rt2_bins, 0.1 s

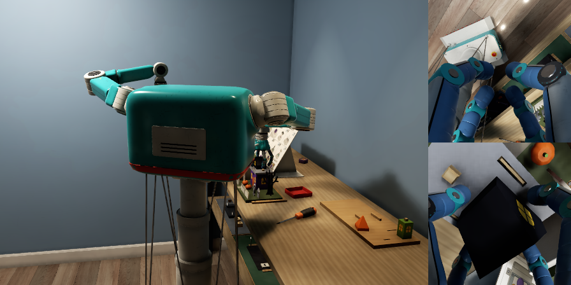R 529 -151 119, 0 1 -100, 89 46 1, 70, tips 0 -42 123, 40 0 123, 0 42 123, -40 0 123. L 381 304 358, -1 1 -100, 92 38 0, 20, tips 0 17 123, 17 0 123, 0 -17 123, -17 0 123. Base. Camera -1259 -485 658, 93 30 -23, 31 -95 0

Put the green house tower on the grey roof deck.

0 127 128 136 128 128 128 114 128 128 128 128 128 128 128 128 128 128 128 128 128 128 128 128 128 128 213 128 128 128 128 128 128 128 128 128 128 128 128 128 128 128
